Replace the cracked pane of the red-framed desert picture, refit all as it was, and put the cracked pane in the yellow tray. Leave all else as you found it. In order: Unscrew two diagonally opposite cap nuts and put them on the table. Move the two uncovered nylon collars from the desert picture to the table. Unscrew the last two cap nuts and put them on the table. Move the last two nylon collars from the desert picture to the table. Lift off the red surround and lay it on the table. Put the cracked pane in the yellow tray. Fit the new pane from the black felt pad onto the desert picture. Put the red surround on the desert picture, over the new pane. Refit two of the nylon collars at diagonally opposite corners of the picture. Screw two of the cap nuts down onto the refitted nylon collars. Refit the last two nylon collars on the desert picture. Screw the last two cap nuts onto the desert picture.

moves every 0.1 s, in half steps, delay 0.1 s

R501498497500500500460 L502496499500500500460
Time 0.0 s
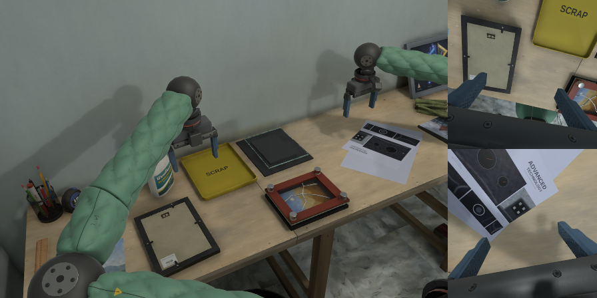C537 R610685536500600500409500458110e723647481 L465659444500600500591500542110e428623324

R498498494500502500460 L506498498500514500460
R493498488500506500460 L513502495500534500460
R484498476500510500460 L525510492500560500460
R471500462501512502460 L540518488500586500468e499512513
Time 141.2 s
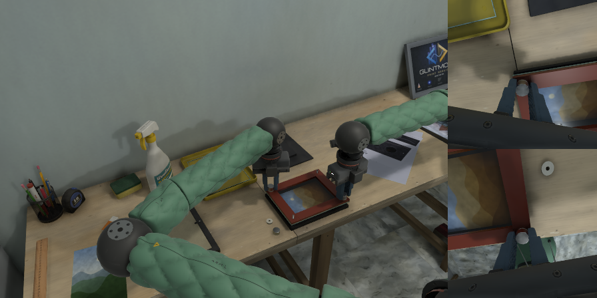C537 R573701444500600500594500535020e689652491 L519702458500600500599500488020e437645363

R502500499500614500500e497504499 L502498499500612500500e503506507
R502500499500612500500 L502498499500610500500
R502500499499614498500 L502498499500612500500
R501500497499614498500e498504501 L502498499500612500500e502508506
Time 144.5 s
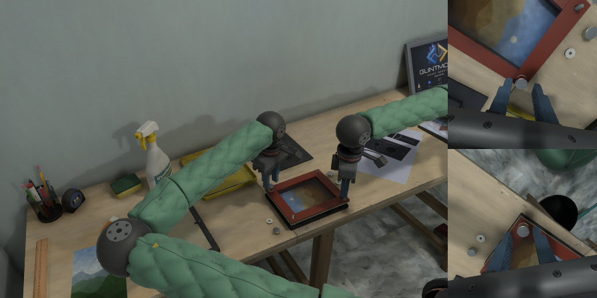C537 R573695445500600500471500404033e689649490 L519696457500600500431500428033e436645362

R512496577500452500500 L489492420500452500500e476496441
R515506589500454500500 L487504410500454500500
R516514586500454500500e534510493 L490512411500454500500
R513524568500452500500 L491522430498452501500
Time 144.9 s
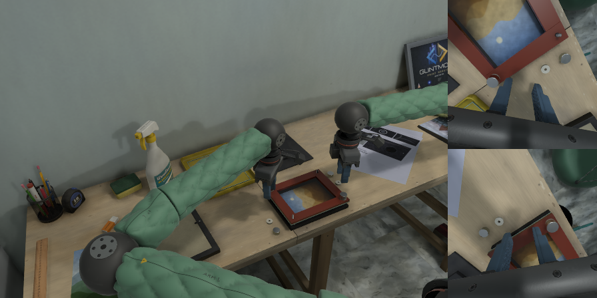C537 R575694460500600500505500400033e697650489 L517694443500600501459501409033e432643350

R507528543503454501500 L495526457498454501500
R503532518503464501500 L499530481500464500500
R502532506500472500500 L501532493500472500500
R502524499 L502524499500484500500
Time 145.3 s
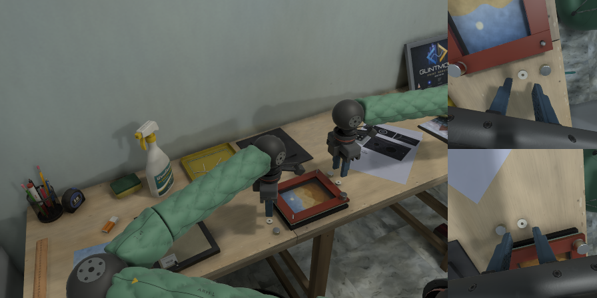C537 R577701470500600500538500407033e701654488 L515701433500600500493500400033e429647341

R501514497 L503514501
L502504499
hold
R502498499
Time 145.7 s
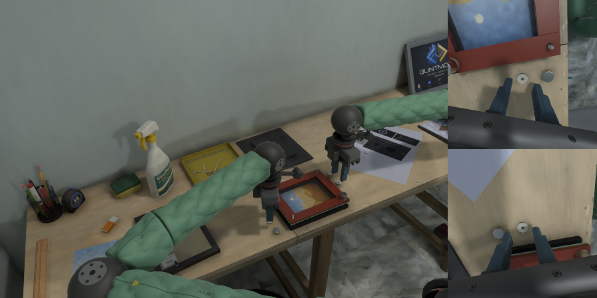C537 R576704470500600499541499409033e701655488 L515704433500600500498500400033e429648341

hold
hold
hold
R503508497503498501500 L502508499500502500500
R503520497 L502520499
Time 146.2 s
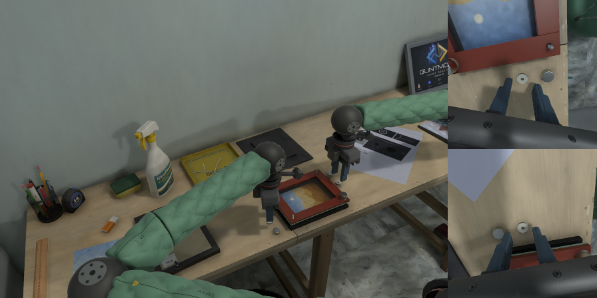C537 R576704470500600500541500409033e701655488 L515704433500600500497500400033e429648341

R504528498500500500500 L502528499
R502526499 L502528499
R502520499 L502520499
R501510497 L502508499500500500500
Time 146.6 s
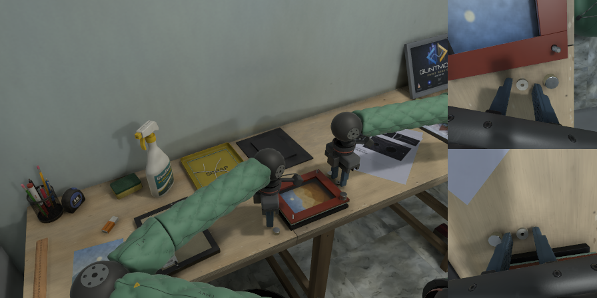C537 R577710470500600500542500409033e701658488 L515711433500600500497500400033e429651341

R501504497 L502502499
R502500499
R502498499500500500467 L502498499500500500467
hold
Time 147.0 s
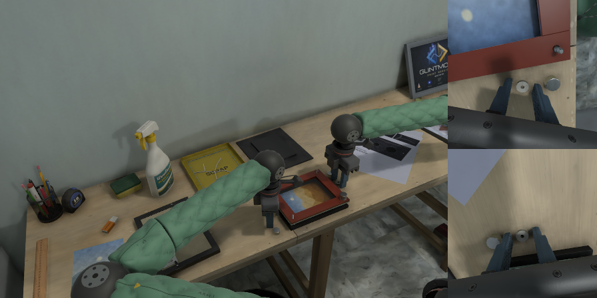C537 R577712470500600500542500409032e701659488 L515712433500600500497500400033e429652341

hold
hold
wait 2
R502492499 L502492499
R502486499500498500500 L502486499500498500500
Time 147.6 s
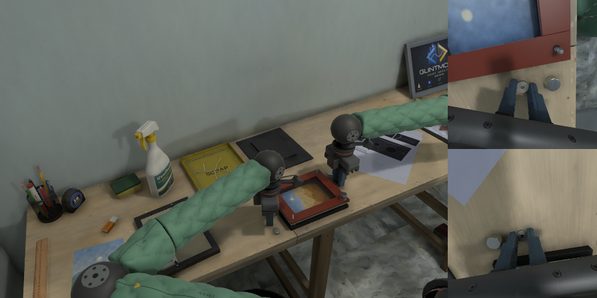C537 R577712470500600500542500409017e701659488 L515712433500600500497500400018e429652341

R502476499500488500500 L502476499500488500500e501486508
R502466499500476500500e494484502 L501466497500476500500e501484508
R502452499501460502500e496478502 L501452497500460500500e502482504
R499442498501448502500e494472502 L504444498500448500500
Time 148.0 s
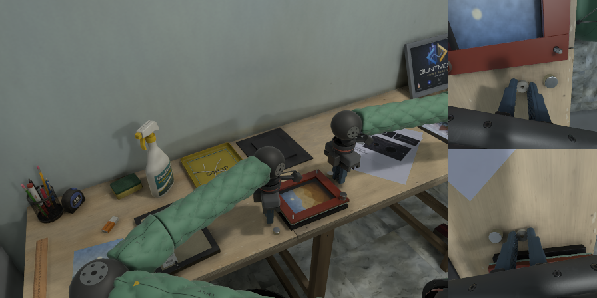C537 R577708470500600500549500413017e701657488 L515708433500600500505500400018e429649341

R490448502500442500500 L516446496500442500500
R473458509500440500500 L532456489498440501500
R444476516500442500500 L559476480498440501500
R423484523500444500500 L578484474500442500500
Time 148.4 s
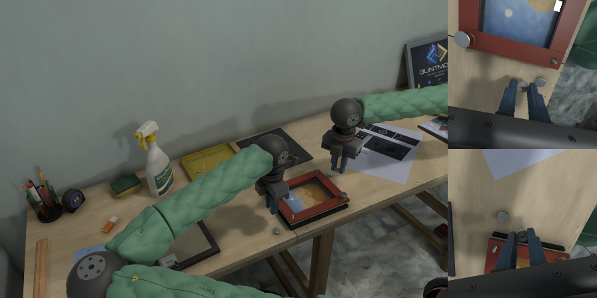C537 R574698471500600500580500440017e698651489 L518698432500600500544500410018e429644343

R434498518500454500500 L569496478500454500500
R457504511501466502500 L547504483500466500500
R483508505501484502500 L522508491500482500500
R496508502501494502500 L509506496
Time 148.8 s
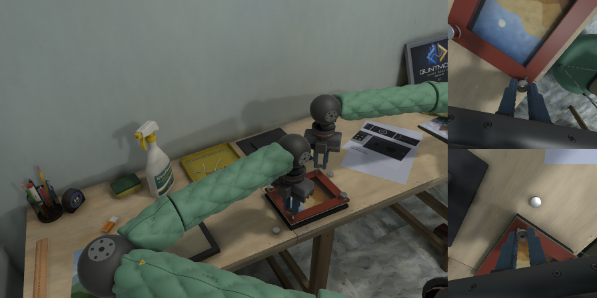C537 R560697475500600500596500471017e684652491 L532697427500600500573500432018e432644352

L504504498
hold
hold
hold
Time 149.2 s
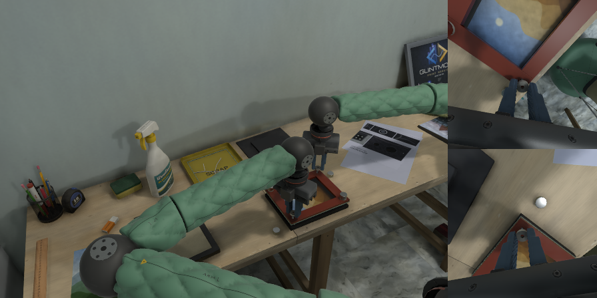C537 R560698475499600500596500472017e685652491 L532698427500600500574500433018e432644352

R502498499
R502500499 L500500500
R502504499 L500504500
R502506499 L502506499
R502508499 L503508497
R501508497 L503510497
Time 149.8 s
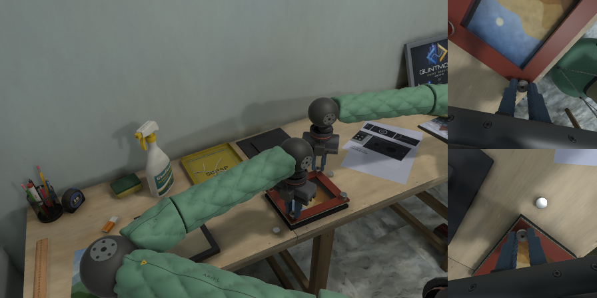C537 R560699475500600500596500472017e685653491 L532699427500600500574500433018e432645352

R501510497 L502510499
R502510499 L502508499
R502508499 L502508499
R504504498 L502504499
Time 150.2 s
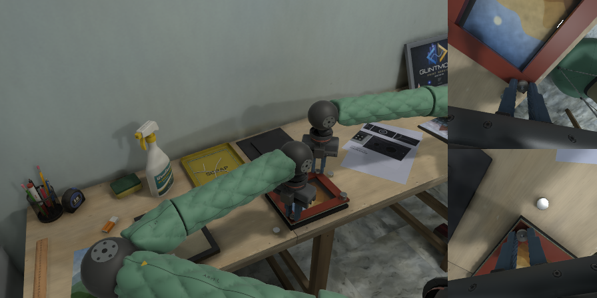C537 R560702475500600500596500472017e685654491 L532702427500600500574500433018e432646352

hold
hold
hold
R502498499500500500516 L502498499500500500515
hold
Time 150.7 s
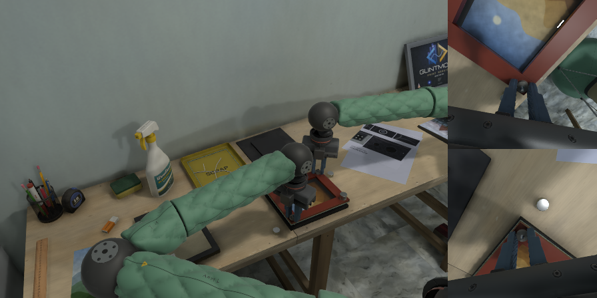C537 R560703475499600500596500472017e685655491 L532703427500600500574500433018e432647351

hold
hold
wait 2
R501494497 L502494499
R501488497 L502488499
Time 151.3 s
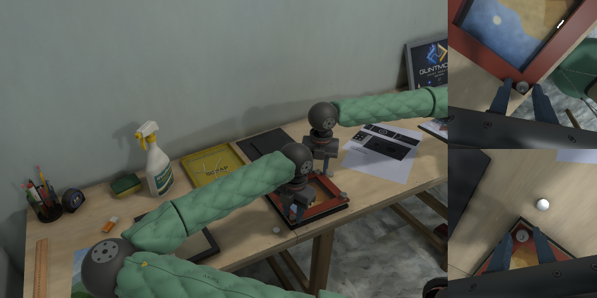C537 R560703475500600500596500472033e685655491 L532703427500600500574500433033e432647351

R502478499502496499500 L502478499500494500500
R502466499502484499500 L502466499500482500500
R507462501500470500500 L498462496500468500500
R515466505500454500500 L489466494500454500500
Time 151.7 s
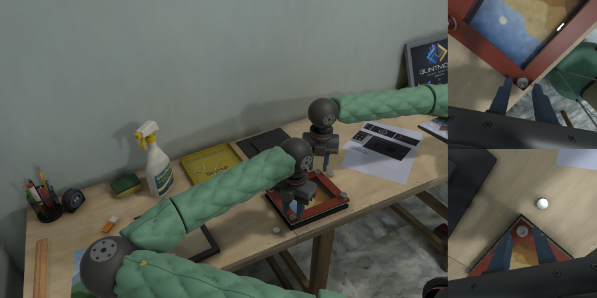C537 R560698475500600500598500480033e684653491 L532698427500600500579500439033e432645351

R531478511500444500500 L473480487500444500500e489490468
R551496520500442500500e549504493 L450496479500442500500
R559512523500442500500e559508491 L445510477500440500500
R545520516500442500500e545512493 L460520482500442500500
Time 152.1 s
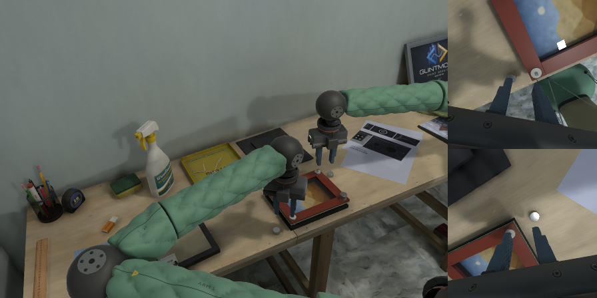C537 R569696479500600500597500525033e694651490 L522696424500600500598500481033e428642340

R528530510500448500500 L477530490500448500500
R511530506500458500500 L490530497500458500500
R504530500500472500500 L499530498500472500500
R502520499 L504520498501488502500
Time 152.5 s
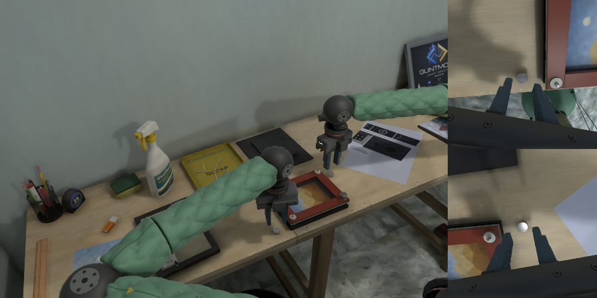C537 R572702480500600500585500552033e698654489 L519702422501600500599499510033e427646336

R502510499 L502508499501496502500
R502502499500500500500
L502498499
R501498497
hold
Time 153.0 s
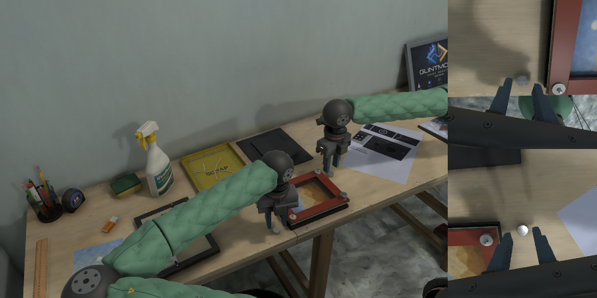C537 R572704480500600500584500554033e698656489 L519704422500600500599500514033e427647336

hold
R504508498 L501508497
R503520497 L501520497500502500500
R503528497 L501528497
R501526497 L502526499
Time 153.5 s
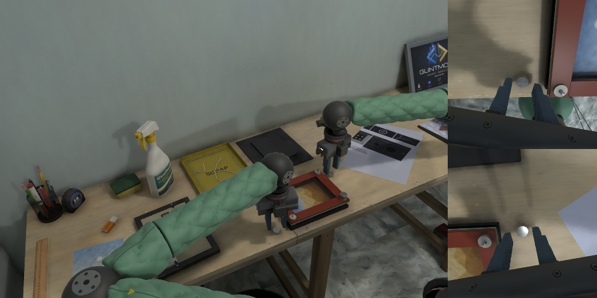C537 R572707480500600500584500554033e698657489 L519707422500600500599500513033e427648336

R502520499 L504520498
R502512499 L504510498
L502502499
hold
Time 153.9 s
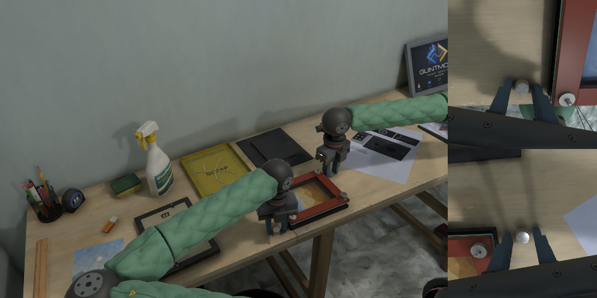C537 R572711480500600500584500554033e698659489 L519711422500600500599500513033e427651336

R502496499501500502467 L502498499500500500467
hold
hold
hold
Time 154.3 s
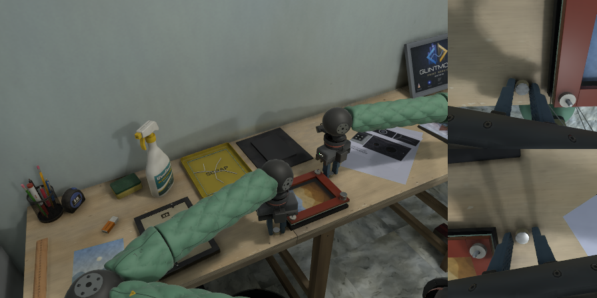C537 R572712480500600500584500554022e698660488 L519712422500600500599500513021e427651336

hold
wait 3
R501492497 L502492499
R501486497500498500500 L502486499500498500500
R502476499500488500500 L501476497500488500500
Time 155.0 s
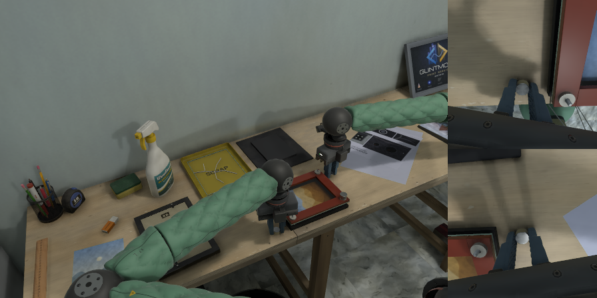C537 R572711480500600500584500554020e698659488 L519711422500600500599500513020e427651336

R502466499500476500500e494484502 L501466497500474500500
R504452498500460500500e494478502 L502450499500458500500
R501444497500448500500e493476503 L504442500500448500500
R493448494500444500500e484482504 L512450504500442500500
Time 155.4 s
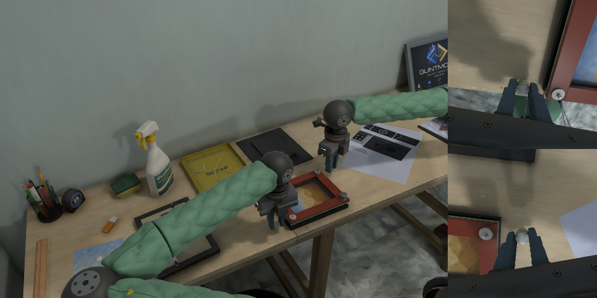C537 R572703480500600500570500571020e698655489 L519703422501600500594499535020e427648336

R479458491500442500500e468488507 L523458510500440500500
R459474484500442500500e450494510 L545472516500442500500
R443486478500444500500e435498511 L561486522500444500500
R450496479500454500500e437502509 L554496521500454500500
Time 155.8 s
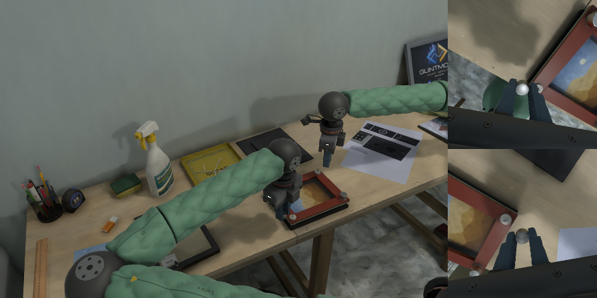C537 R566696477500600500534500594020e693652490 L526696425500600500570499571020e429644341

R468504485500466500500e461508505 L536504513500466500500e516498545
R487508490498482501500 L519508503500480500500
R498504496 L508504499
R504506498501500502500 L503506497
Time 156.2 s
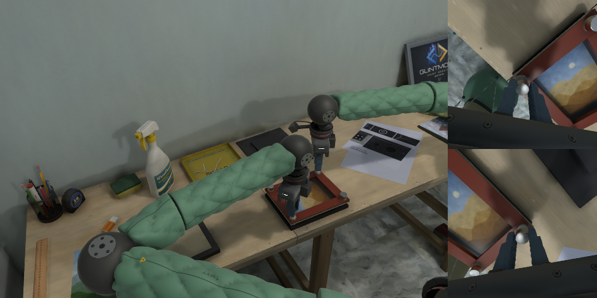C537 R560698475500600499514501599020e684652491 L532698427500600500553500585020e432642351

hold
R502498499500500500500
hold
hold
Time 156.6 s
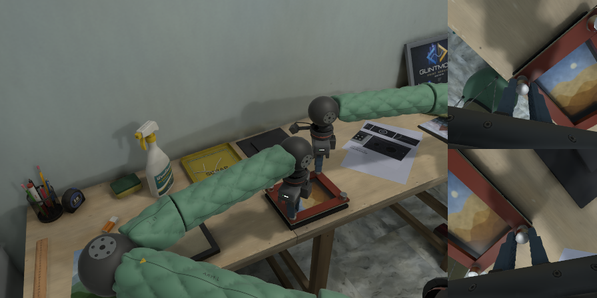C537 R560698475500600499514501599020e684652491 L532698427500600500554500584020e432643351

R502498499 L502498499
R504500498 L502500499
R504504498 L502504499
R502508499 L502508499
R502510499 L502510499
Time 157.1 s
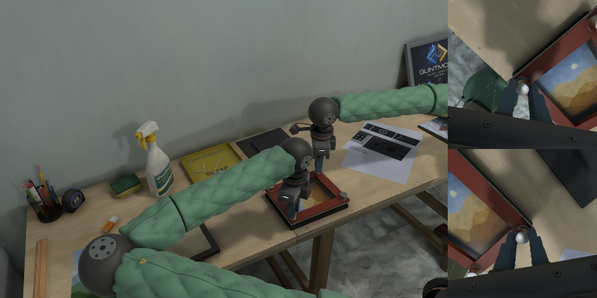C537 R560699475500600500514500599020e685653491 L532699427500600500554500584020e432643351

R502508499 L502510499
R502506499
L502500499
hold
hold
